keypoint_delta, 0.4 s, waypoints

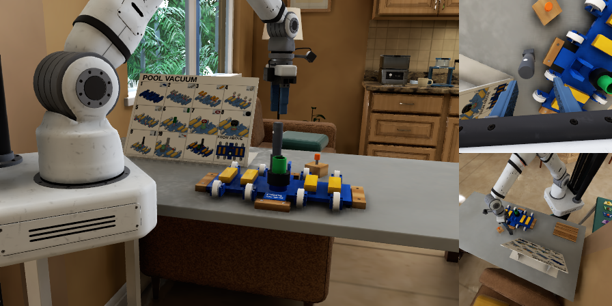R 142 156 1150, 0 100 0, 29 0 -96, 51. Base. Camera 1169, 1 24 97, 100 -2 0

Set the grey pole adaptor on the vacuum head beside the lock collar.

R502514515491499498509501506 B500500500
